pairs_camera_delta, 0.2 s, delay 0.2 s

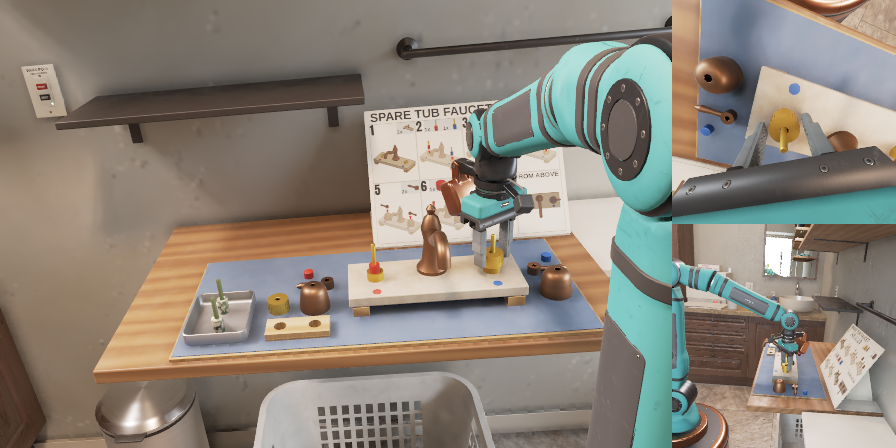R 279 55 1028, 9 90 44, -85 29 -43, 48. Camera 1364, -9 -90 -44

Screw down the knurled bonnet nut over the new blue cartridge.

position x=+0 y=+0 z=+0 rotation rx=+0.3 ry=+2.1 rz=+1.0 grip=-40
